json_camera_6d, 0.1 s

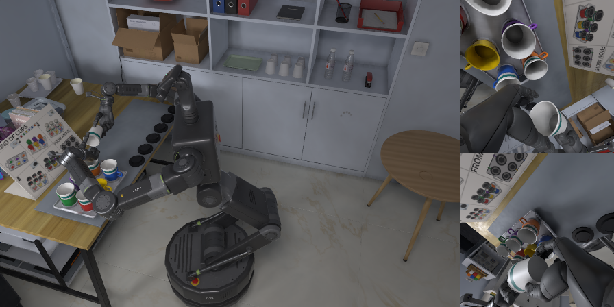R -653 -113 1806, -12 71 -69, 1 70 72, 49, tips 15 14 124, 24 78 126, 6 78 125, -10 40 64, -21 39 58. L -659 -51 1748, 10 -71 70, -1 -70 -71, 93, tips 15 7 124, 23 -101 126, 6 -101 125, -10 -41 66, -22 -39 59. Base. Camera 2094, -1 -75 -66
{"right": {"position": [-0.653, -0.113, 1.806], "rotation": [-0.992, -0.083, 0.092, 0.007, 0.698, 0.716], "gripper": 0.049, "thumb": [0.015, 0.014, 0.124], "index": [0.024, 0.078, 0.126], "middle": [0.006, 0.078, 0.125], "ring": [-0.010, 0.040, 0.064], "little": [-0.021, 0.039, 0.058]}, "left": {"position": [-0.659, -0.051, 1.748], "rotation": [-0.995, -0.068, 0.074, -0.005, -0.699, -0.715], "gripper": 0.093, "thumb": [0.015, 0.007, 0.124], "index": [0.023, -0.101, 0.126], "middle": [0.006, -0.101, 0.125], "ring": [-0.010, -0.041, 0.066], "little": [-0.022, -0.039, 0.059]}, "base": [0.000, 0.000, 0.000]}

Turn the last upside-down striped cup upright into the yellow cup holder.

{"right": {"position": [-0.653, -0.113, 1.807], "rotation": [-0.992, -0.084, 0.092, 0.007, 0.698, 0.716], "gripper": 0.046, "thumb": [0.015, 0.016, 0.124], "index": [0.024, 0.078, 0.126], "middle": [0.007, 0.076, 0.125], "ring": [-0.010, 0.041, 0.064], "little": [-0.021, 0.039, 0.058]}, "left": {"position": [-0.657, -0.063, 1.760], "rotation": [-0.995, -0.064, 0.071, -0.006, -0.699, -0.715], "gripper": 0.093, "thumb": [0.015, 0.008, 0.124], "index": [0.023, -0.101, 0.126], "middle": [0.006, -0.101, 0.125], "ring": [-0.010, -0.041, 0.065], "little": [-0.022, -0.039, 0.059]}, "base": [0.000, 0.000, 0.000]}
